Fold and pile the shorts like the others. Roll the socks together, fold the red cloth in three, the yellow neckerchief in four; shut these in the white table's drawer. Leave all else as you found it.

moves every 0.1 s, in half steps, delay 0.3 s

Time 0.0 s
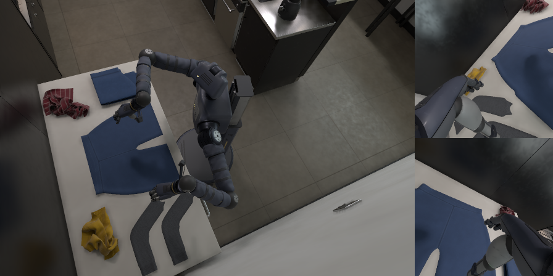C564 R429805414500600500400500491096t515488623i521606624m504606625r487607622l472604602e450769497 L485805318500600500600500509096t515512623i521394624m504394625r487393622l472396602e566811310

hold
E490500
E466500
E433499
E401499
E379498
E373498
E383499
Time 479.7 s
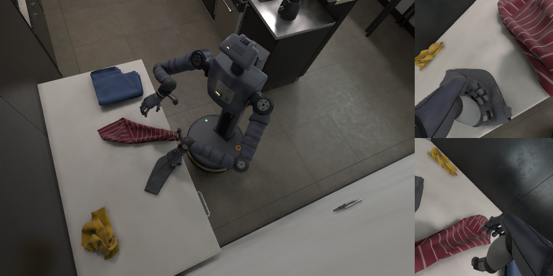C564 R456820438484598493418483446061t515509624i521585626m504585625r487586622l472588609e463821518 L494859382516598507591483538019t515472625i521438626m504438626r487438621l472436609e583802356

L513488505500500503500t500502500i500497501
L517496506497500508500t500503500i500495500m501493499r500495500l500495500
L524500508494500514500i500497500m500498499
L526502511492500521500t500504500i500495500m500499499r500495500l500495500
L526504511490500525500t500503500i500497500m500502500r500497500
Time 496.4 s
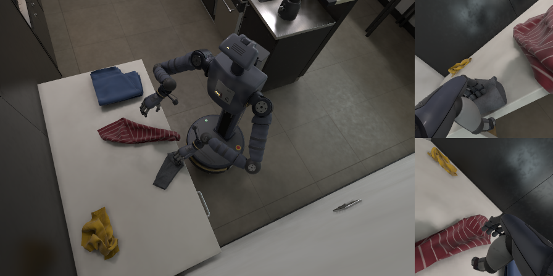C564 R456820438484598493418483446061t515509624i521585626m504585625r487586622l472588609e463821519 L502861385473595486584531544056t515488624i521418625m504417625r488418622l473416609e604817359

L503504500499500501500t500498500i500502500m500503500r500502500l500501500
L508508500494506511500t501492499i500504500m500501500r500505500l500504500
L513512502489510521500t500497500m500504500r500503500l500503500
L515512502487512528500t501492499i500505500m500503500r500504500l500504500
L515512502487512528500t501483497i500511499m500507499r500504500l500504500e550514511
L514512501489512526500t500499500i500501500m500500501r500503500l500502500e546512512
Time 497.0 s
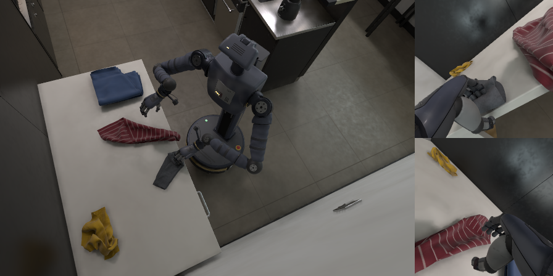C564 R456820438484598493418483446061t515509624i521585626m504585625r487586622l472588609e463821519 L502862385467593483583537541051t515484624i521419625m504417625r488420622l473419609e606818359

L514512501490512528500t500493499i500506499m500504500r500504500l500503500e545514516
L514510501490512528500t499509502i500500501m500504501r500501500l499500500
L513508502492512527500t499504501i500503500r500502500l500501500
L511508501493512525500t499504501i500499500m500502500r500502500l500501500
L510506499493512525500t500494499i500503499r500504500l500504500
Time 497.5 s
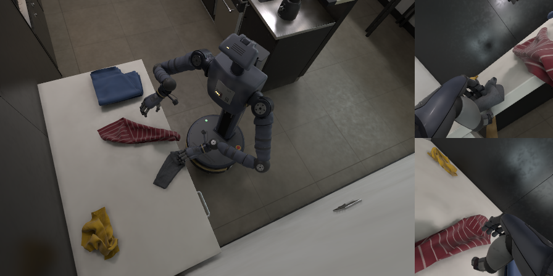C564 R456820438484598493418483446061t515509624i521585626m504585625r487586622l472588609e463821519 L505864386442579479574561527037t516475623i521424625m504421625r488425622l473423609e619822363

L508506500493512525500t500499500i500503500m500505499r500502500l500502500
L508506500493512525500t501492498i500505499m500504499r500503500l500503500
L507506499495510527500t502480494i499511498m500507498r500503500l500503500
L507504499495510527500t500499500i500504500m500505500r500504500l500503500
L506504500496512525500t499505502i500502501l500502500
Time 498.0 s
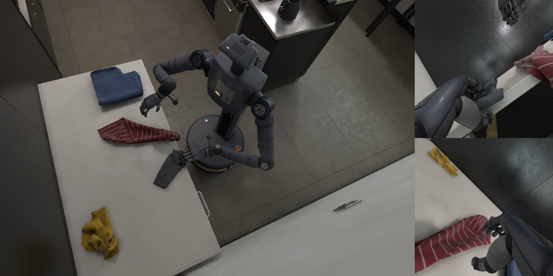C564 R456820438484598493418483446061t515509624i521585626m504585625r487586622l472588609e463821519 L507865386422560482559580513034t515476624i521427625m504425625r488428622l473426609e627826368

L506504500498512521500m500503501
L503502500498508513500t501490498i500505499m500502499r500503500l500504500
Lt503473491i500513496m500507498r500504500l500504500
Lt500503501i500499500m500502500r500500499l500499500
Lt499514503i500494502l500498500
